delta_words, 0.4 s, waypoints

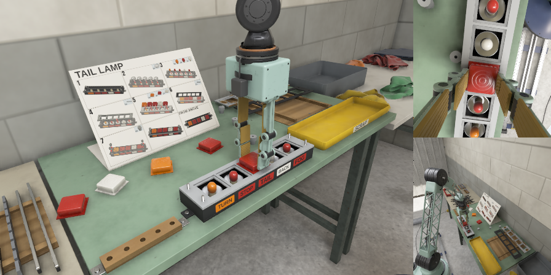R 100 375 613, 0 100 0, 61 0 -79, 53. Base. Camera 444, -2 46 89, 100 5 0

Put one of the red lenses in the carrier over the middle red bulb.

R down 1 tipaway 0 open 11 B500500500
